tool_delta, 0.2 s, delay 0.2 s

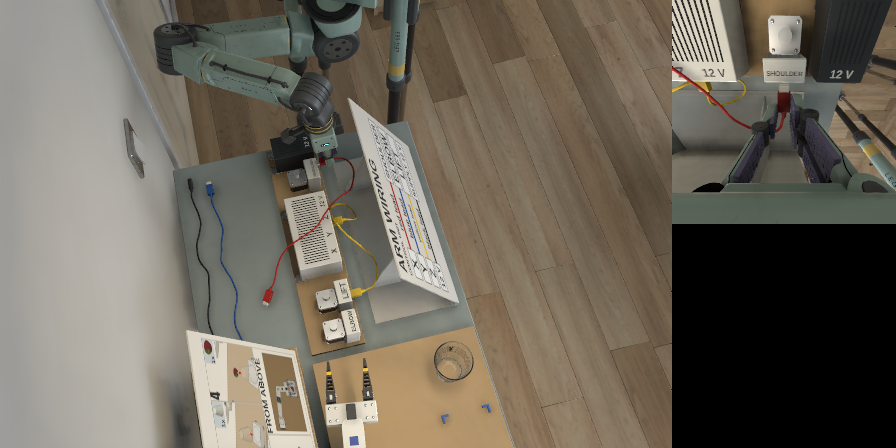R -51 1386 817, 10 99 2, -24 0 97, 15. Base. Camera 1504, -2 91 42, 100 2 0

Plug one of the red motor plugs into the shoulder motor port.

R498500505500501501485 B500500500
